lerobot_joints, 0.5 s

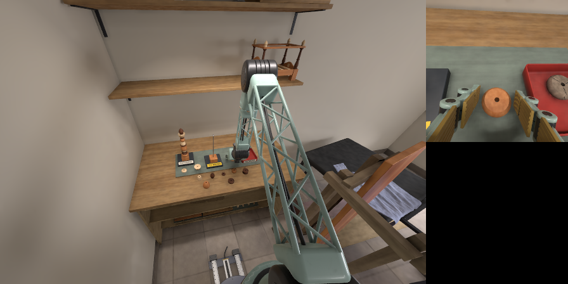R joints 11 63 114 0 -37 0, 896 -171 44, 63 -12 -77, -19 -98 0, 69. Torso joints 334. Base. Camera 64 191 934, 76 -17 -63, -22 -98 0
{"j1.pos": 11.2, "j2.pos": 63.4, "j3.pos": 114.1, "j4.pos": -0.3, "j5.pos": -37.3, "j6.pos": 0.4, "grip.pos": 39, "t1.pos": 333.6, "forward.pos": 0.0, "left.pos": 0.0, "turn_left.pos": 0.0}

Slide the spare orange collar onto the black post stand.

{"j1.pos": 11.2, "j2.pos": 63.5, "j3.pos": 114.2, "j4.pos": -0.2, "j5.pos": -37.5, "j6.pos": 0.3, "grip.pos": 29, "t1.pos": 333.6, "forward.pos": 0.0, "left.pos": 0.0, "turn_left.pos": 0.0}
